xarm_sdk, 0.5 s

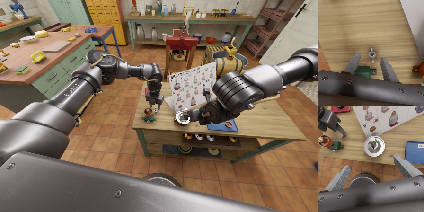R 452 -98 203, 46 20 -87, 41 -91 0, 110. L 590 130 48, 0 0 -100, -17 -98 0, 50. Base. Camera 125 14 647, 62 12 -77, 18 -98 0
right.set_servo_cartesian([452.4, -98.4, 202.7, 179.9, -30.1, 24.1])
right.set_gripper_position(850)
left.set_servo_cartesian([590.0, 130.2, 48.5, -179.8, -0.2, -9.9])
left.set_gripper_position(387)
base.move(0.0, 0.0, 0.0)

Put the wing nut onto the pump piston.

right.set_servo_cartesian([452.4, -98.1, 202.7, 179.9, -30.1, 24.2])
left.set_servo_cartesian([588.2, 128.7, 39.0, -180.3, -0.3, -10.0])
